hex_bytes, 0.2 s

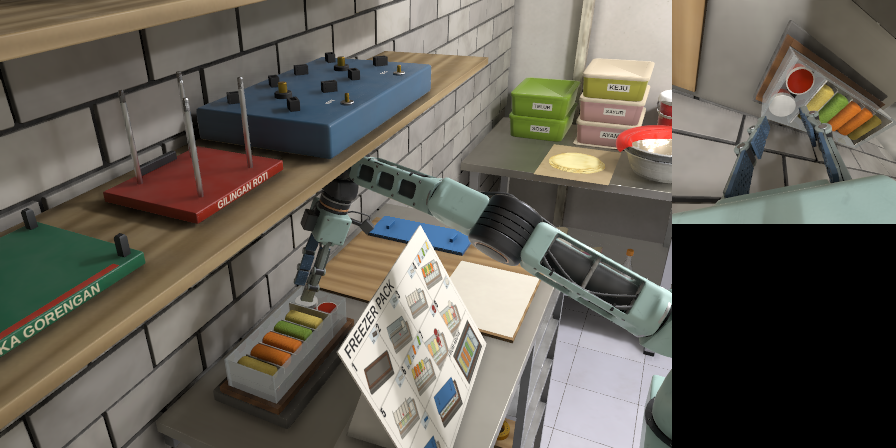R -97 692 1069, -37 93 -10, 27 1 -96, 55. Base. Camera 825, -2 46 89, 100 5 0

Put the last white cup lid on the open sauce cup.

8B17C273A80E7D781A99F800800800
